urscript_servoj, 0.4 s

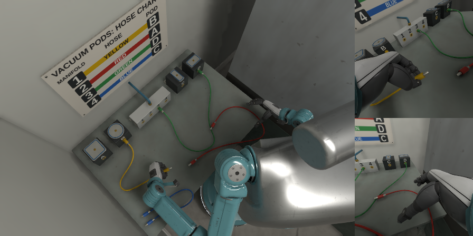R joints -4 9 -32 134 12 -72 46, 323 14 131, -6 63 -77, 100 8 -1, 96, tips 15 -12 123, 21 106 124, 4 106 125. L joints -56 8 59 122 79 -61 -16, 106 467 67, 7 -35 -93, -90 -42 9, 9, tips 14 -32 124, 24 -56 126, 6 -56 125. Torso joints 399. Base. Camera -52 426 1181, 35 -4 -94, -10 -100 1
servoj([-0.0727, 0.1519, -0.5629, 2.3386, 0.2050, -1.2545, 0.7955]) # right
rq_move(0) # right
set_thumb([0.015, -0.012, 0.123]) # right
set_index([0.021, 0.106, 0.124]) # right
set_middle([0.004, 0.106, 0.125]) # right
servoj([-0.9745, 0.1395, 1.0382, 2.1290, 1.3820, -1.0692, -0.2809]) # left
rq_move(230) # left
set_thumb([0.014, -0.032, 0.124]) # left
set_index([0.024, -0.056, 0.126]) # left
set_middle([0.006, -0.056, 0.125]) # left
set_torso([0.399])
set_base([0.000, 0.000, 0.0000])

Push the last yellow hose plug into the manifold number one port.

servoj([-0.0716, 0.1511, -0.5630, 2.3400, 0.2050, -1.2570, 0.7959]) # right
servoj([-0.8202, 0.1038, 1.0164, 2.2306, 1.0292, -1.1195, 0.3523]) # left
rq_move(255) # left
set_thumb([0.016, -0.047, 0.120]) # left
set_index([0.023, -0.049, 0.124]) # left
set_middle([0.005, -0.050, 0.123]) # left
set_base([0.000, 0.000, -0.0004])
